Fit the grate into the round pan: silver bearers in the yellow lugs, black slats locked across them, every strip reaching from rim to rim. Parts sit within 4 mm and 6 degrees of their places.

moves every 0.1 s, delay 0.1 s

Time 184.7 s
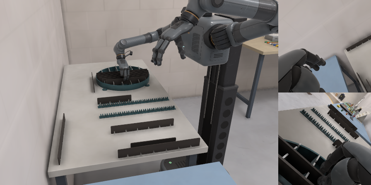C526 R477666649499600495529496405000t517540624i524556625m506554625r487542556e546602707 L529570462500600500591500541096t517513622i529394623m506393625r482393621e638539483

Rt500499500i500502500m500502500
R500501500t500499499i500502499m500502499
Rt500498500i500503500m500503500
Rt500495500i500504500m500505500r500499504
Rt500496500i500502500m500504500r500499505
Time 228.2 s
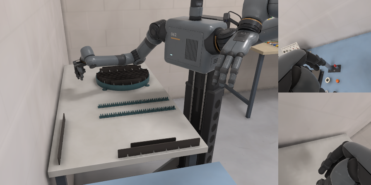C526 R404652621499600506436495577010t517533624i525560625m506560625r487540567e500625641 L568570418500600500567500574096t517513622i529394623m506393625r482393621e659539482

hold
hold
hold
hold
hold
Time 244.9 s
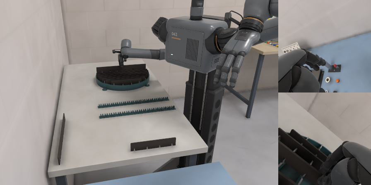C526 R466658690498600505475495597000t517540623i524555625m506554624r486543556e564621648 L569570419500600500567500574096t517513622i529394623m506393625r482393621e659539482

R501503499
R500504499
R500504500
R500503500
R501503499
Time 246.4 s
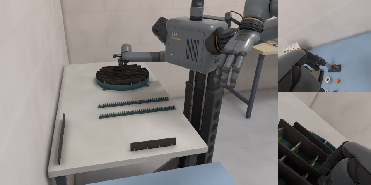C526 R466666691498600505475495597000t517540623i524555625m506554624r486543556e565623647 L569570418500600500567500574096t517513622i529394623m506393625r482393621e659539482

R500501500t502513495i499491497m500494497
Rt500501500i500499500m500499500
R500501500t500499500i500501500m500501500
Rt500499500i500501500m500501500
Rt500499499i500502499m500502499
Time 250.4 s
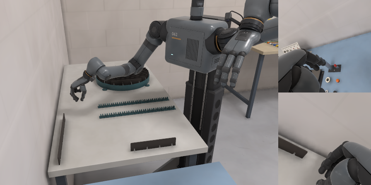C526 R417656550498600502400498504011t517533623i525561625m506560624r487540567e496633618 L569570418500600500567500574096t517513622i529394623m506393625r482393621e659539482

R490500448499487499500
R490500447499489499500
R491500447499492500500
R491500446499494500500
R491500446499496500500
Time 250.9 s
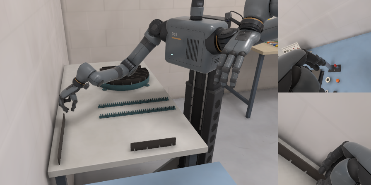C526 R410656518499600502402499480011t517533623i525561625m506560624r487540567e485628599 L569570418500600500567500574096t517513622i529394623m506393625r482393621e659539482

R492501447499498500500
R493504452499499500500
R495508460
R497513473
R499517489
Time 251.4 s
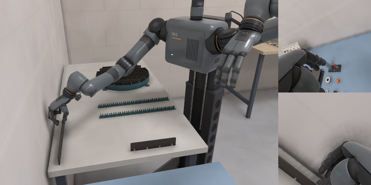C526 R405657495499600502403500477011t517533623i525561625m506560624r487540567e481618575 L569570418500600500567500574096t517513622i529394623m506393625r482393621e659539482

R500514498500500500500
R500507501
hold
R501501500
hold
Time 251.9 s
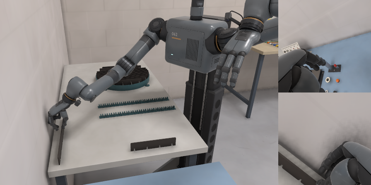C526 R405662492499600502403499477011t517533623i525561625m506560624r487540567e482617571 L569570418500600500567500574096t517513622i529394623m506393625r482393621e659539482

hold
hold
R500500501
hold
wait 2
R500505502
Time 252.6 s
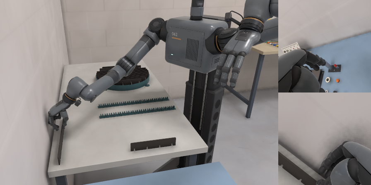C526 R405662492499600501403499477011t517533623i525561625m506560624r487540567e482617571 L569570418500600500567500574096t517513622i529394623m506393625r482393621e659539482

R501510503499500501500
R501511502
R500510501
R500509500
R500508500
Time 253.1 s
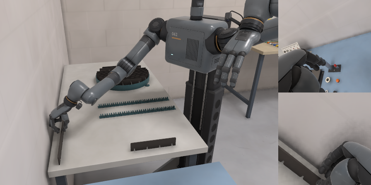C526 R405667493498600501403498477011t517533623i525561625m506560624r487540567e483619572 L569570418500600500567500574096t517513622i529394623m506393625r482393621e659539482

R500508500
R500507500
hold
R500501501
hold
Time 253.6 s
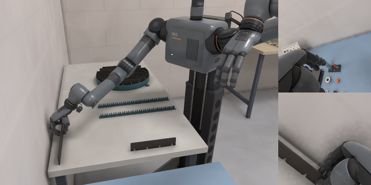C526 R405671493498600501403498477011t517533623i525561625m506560624r487540567e484619572 L569570418500600500567500574096t517513622i529394623m506393625r482393621e659539482

hold
Rt500502500i500497500m500498500
Rt500504500i499494500m500495500
Rt500504500
Rt500504500i499494500m500495500
Rt500504500i500499499m500495500
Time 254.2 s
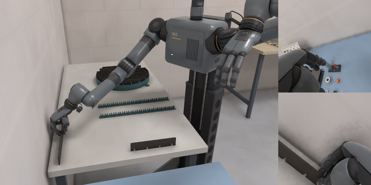C526 R405671493498600501403498477003t517536623i524556625m506556624r487540567e484619572 L569570418500600500567500574096t517513622i529394623m506393625r482393621e659539482

Rt500504499i500496499m500498499
Rt501515494i499492496m500495496r500500498
Rt503524489i499487495m500490494r500500497
Rt503526488i499485494m500488494r500500497
Ri499485494m500488494r500500497
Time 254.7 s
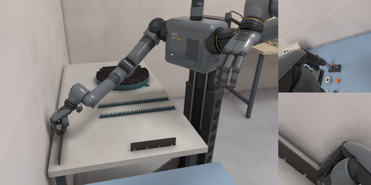C526 R405671493498600501403498477000t517539623i524554625m506554624r487540564e484619572 L569570418500600500567500574096t517513622i529394623m506393625r482393621e659539482

Rr500500497
Ri499485493r500500497
Rr500500497
hold
Rt504525488r500501497
R500496500e496498503
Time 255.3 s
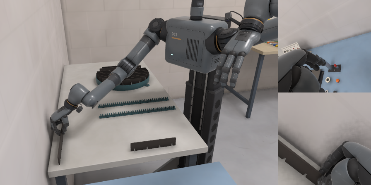C526 R405671493498600501403498477000t517539623i524554625m506554624r487540559e484619572 L569570418500600500567500574096t517513622i529394623m506393625r482393621e659539482

R500492500500499501500e496499505
R500484500499499502500r500501499
R501477500499498502500
R501471501499498503500
R501470501
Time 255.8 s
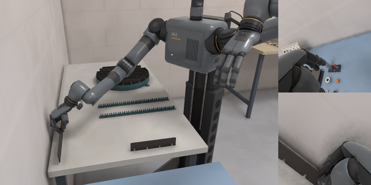C526 R405666493496600500403496475000t517539623i524554625m506554624r487542557e482619574 L568570418500600500567500574096t517513622i529394623m506393625r482393621e659539482

R500474500500499501500
R500478500500499501500
R500487500
hold
hold
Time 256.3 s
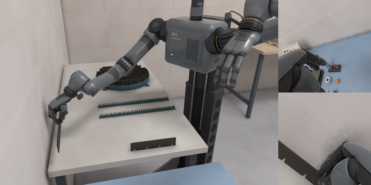C526 R405654493493600499404493474000t517539623i524554625m506554624r487542557e481619576 L569570418500600500567500574096t517513622i529394623m506393625r482393621e659539482

hold
R501492508500502500500
R501487519500504500500
R501489534500507500500
R502495547500509500500
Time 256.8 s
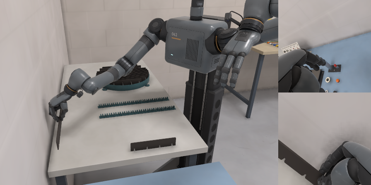C526 R405653495493600500403494476000t517539623i524554625m506554624r487542557e481620579 L569570418500600500567500574096t517513622i529394623m506393625r482393621e659539482

R502497554500511500500
R503498556500511500500e507513539
R504498555500511500500e508511538
R505498555501512499500e511510535
R505498554501512499500e512509533
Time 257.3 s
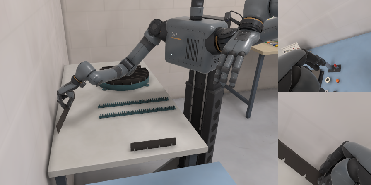C526 R407651524493600500400493496000t517539623i524554625m506554624r487542557e485628599 L569570418500600500567500574096t517513622i529394623m506393625r482393621e659539482

R505499555501512500500e514508533
R506499555500511500500e516506533
R508498555500511500500
R509498555501512500500
R509499554501512499500
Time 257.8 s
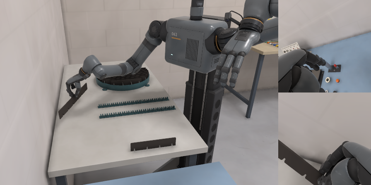C526 R410651551493600501401493515000t517539623i524554625m506554624r487542557e493632617 L569570418500600500567500574096t517513622i529394623m506393625r482393621e659539482

R510499554501512499500
R511499553501512500500e522500528
R512499553500511500500e523499528
R513498553500511500500e525499525
R514498553501512500500e526498523
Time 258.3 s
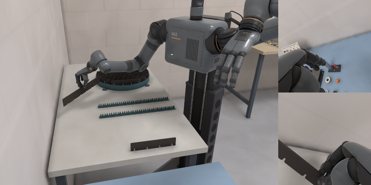C526 R416651580494600503407493536000t517539623i524554625m506554624r487542557e506633633 L569570418500600500567500574096t517513622i529394623m506393625r482393621e659539482

R515498552501512500500e527497521
R516498552501512500500e528497519
R517498552501511500500e528496517
R517498551501511500500e529495515
R518498551500512500500e528495513
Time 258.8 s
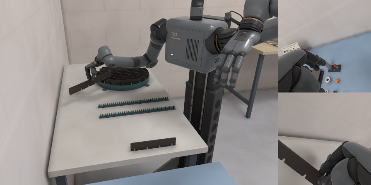C526 R425651612494600504418493557000t517539623i524554625m506554624r487542557e522631644 L569570418500600500567500574096t517513622i529394623m506393625r482393621e659539482

R519498550500512500500t505524489m500488493r500501500e528494512
R520499550501511499500
R520498550501511500500
R521498550501511500500
R523498549501511500500e526492506
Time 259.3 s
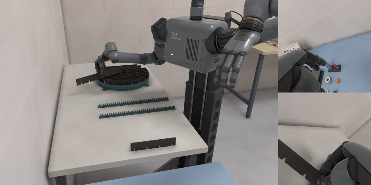C526 R434651637495600504430494572000t517539623i524554625m506554624r486543557e538628650 L569570419500600500567500574096t517513622i529394623m506393625r482393621e659539482

R523498548501512500500e525491506
R524497548501512500500e523492503
R524497548500511500500e522493501
R525498548500511500500e521493501
R526498547501511500500e519493501
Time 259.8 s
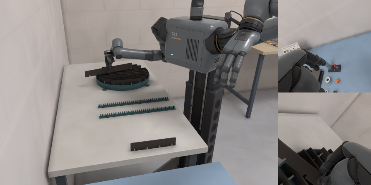C526 R446651664496600505448493585000t517539623i524554625m506553624r486543557e552624652 L569570419500600500567500574096t517513622i529394623m506393625r482393621e659539482

R527498547501511500500e517492501
R526498546501511500500e515493501
R524501542501510500500e511494500
R521505535501509500500e509496499
R512510520
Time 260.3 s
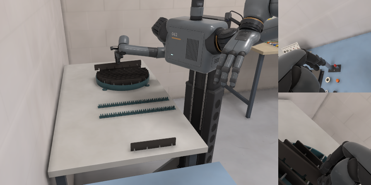C526 R462652693498600506468494595000t517539623i524554625m506553624r486543557e561620652 L569570419500600500567500574096t517513622i529394623m506393625r482393621e659539482

R505513507500502500500
R501509500
hold
hold
hold
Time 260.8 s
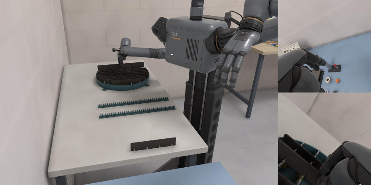C526 R465657698498600506473494596000t517539623i524554625m506553624r486543557e562621650 L569570419500600500567500574096t517513622i529394623m506393625r482393621e659539482

hold
hold
R500497499
hold
hold
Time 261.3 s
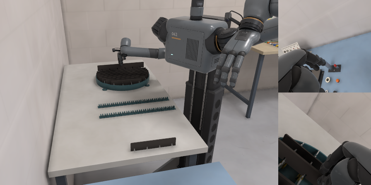C526 R465657698498600506473494596000t517539623i524554625m506553624r486543557e562621650 L569570419500600500567500574096t517513622i529394623m506393625r482393621e659539482

hold
R500498500501499500500
R500499500501499501500
R501500500500499501500
R501502499500499501500
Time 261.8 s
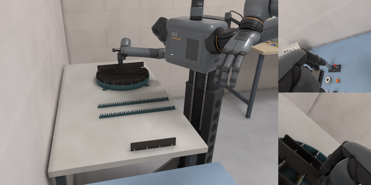C526 R464657698497600507472493596000t517539623i524554625m506553624r486543557e562621650 L569570419500600500567500574096t517513622i529394623m506393625r482393621e659539482

R501502499
R501503500
R501503500
R500504499
R500504499
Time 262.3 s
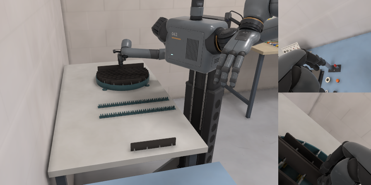C526 R465660698496600507471492595000t517539623i524554625m506553624r486543557e563621649 L569570419500600500567500574096t517513622i529394623m506393625r482393621e659539482

R500504499
R500503499
R501503500
R501503500
R501504500
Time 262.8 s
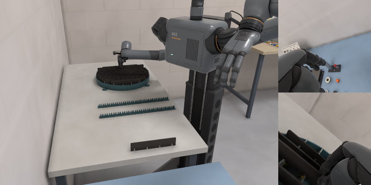C526 R465663698496600507471492595000t517539623i524554625m506553624r486543557e563622648 L569570419500600500567500574096t517513622i529394623m506393625r482393621e659539482

R500504500
R500503499
R500503499
R500503500
R501502500
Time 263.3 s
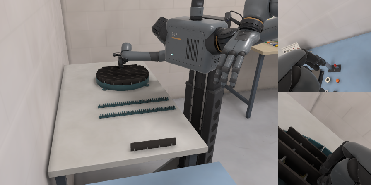C526 R464666698496600507471492595000t517539623i524554625m506553624r486543557e563623647 L569570419500600500567500574096t517513622i529394623m506393625r482393621e659539482

hold
Rt503524489i499484493m500489494
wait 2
R501501500t501513495i499492497m500494497
R501501499t501500500i500499500m500499500
Rt500499500i500501500m500501500
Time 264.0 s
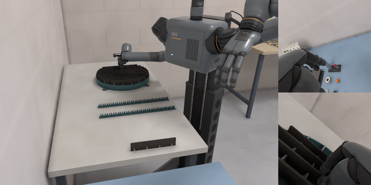C526 R465666698496600507471492595000t517539623i524554625m506553624r486543557e563623647 L569570418500600500567500574096t517513622i529394623m506393625r482393621e659539482

Rt500499500i500501500m500502500
Rt500498499i500502499m500502499
Rm500502499
Rt500499500m500502500
Rm500502500
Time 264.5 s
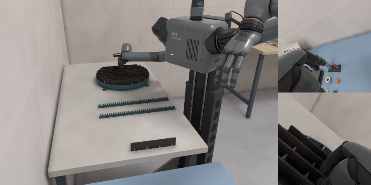C526 R465666697496600507471492595004t517536622i524558625m506556623r486543557e563623647 L569570418500600500567500574096t517513622i529394623m506393625r482393621e659539482

R500499501m500502500
R500492501e501496505
R499483499500499500500m500503501e501494507
R493479492500495500500e500494507
R486480483499489500500i500501500r500499504
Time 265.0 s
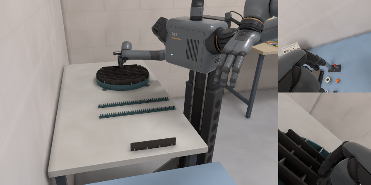C526 R464662697496600507470492595005t517536623i524558624m506558624r486543557e564622649 L569570419500600500567500574096t517513622i529394623m506393625r482393621e659539482

R478487471499480499500t500499500r500499505
R472496461500474499500r500499505
R470500456500471500500t500499501r500499505e497493509
R471500455499471500500r500499504e495491512
R474500455499471499500r500499504
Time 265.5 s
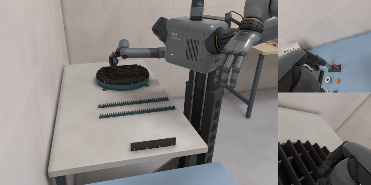C526 R451657678495600505432493573007t517535623i525559624m506559624r487541564e562619653 L569570418500600500567500574096t517513622i529394623m506393625r482393621e659539482

R476499453499470500500
R480499452499471500500
R483500450499471500500
R487500449499470499500
R490500447499470499500e485485516
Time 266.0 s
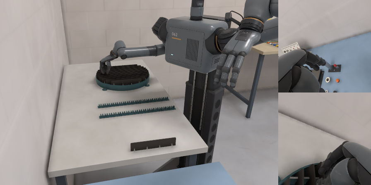C526 R440657651495600502404495526007t517535624i525559624m506559624r487540567e557614659 L569570418500600500567500574096t517513622i529394623m506393625r482393621e659539482

R494500447499471500500e483485515
R497500446499472500500
R501499446500472499500
R503499445500472499500
R506500446499473500500
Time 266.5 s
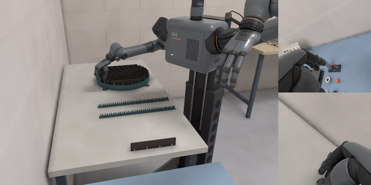C526 R438657622496600500404497472007t517535624i525559624m506559624r487540567e547607667 L569570418500600500567500574096t517513622i529394623m506393625r482393621e659539482

R509500446499474500500
R511499447500475499500
R513499447500475499500
R515500447499476500500
R517500448499477500500
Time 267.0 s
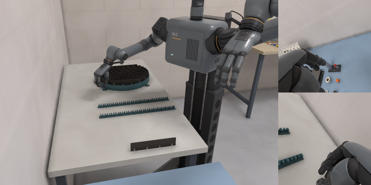C526 R444657592498600499429498430007t517535624i525559624m506559624r487540567e531603670 L569570418500600500567500574096t517513622i529394623m506393625r482393621e659539482

R519499449500477499500
R520499449500478499500
R522499449500478500500
R523499450499479500500
R525499450499479499500
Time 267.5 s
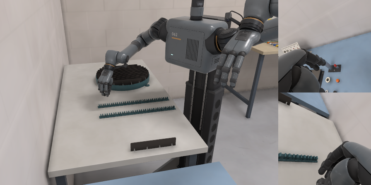C526 R456657565498600500464499407007t517535624i525559624m506559624r487540567e511602666 L569570418500600500567500574096t517513622i529394623m506393625r482393621e659539482

R526500451500480500500
R526499452500481500500
R527499452499482500500
R529499453499484499500
R530498453500487499500e481525459
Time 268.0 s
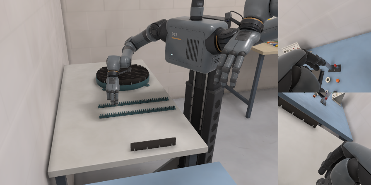C526 R470658539498600500499500400007t517535624i525559624m506559624r487540567e491607652 L569570418500600500567500574096t517513622i529394623m506393625r482393621e659539482

R530498454500489500500
R531499454499491500500
R532499455499493500500
R532498456500494500500
R532499457500496500500
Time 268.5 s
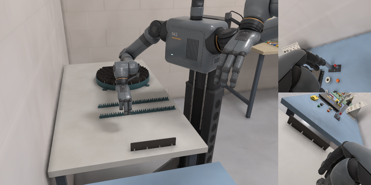C526 R487657513499600501517501401007t517535624i525559624m506559624r487540567e483619628 L569570418500600500567500574096t517513622i529394623m506393625r482393621e659539482

R533499457500497500500
R533499457500497500500
R533499457
R533499458499499500500
R533499459499499500500
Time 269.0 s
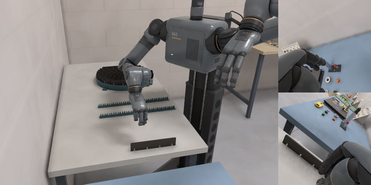C526 R504657489498600502522502402007t517535624i525559624m506559624r487540567e483627600 L569570418500600500567500574096t517513622i529394623m506393625r482393621e659539482

R528504465
R521509473500500500500
R511514485
R503516496
R500510501
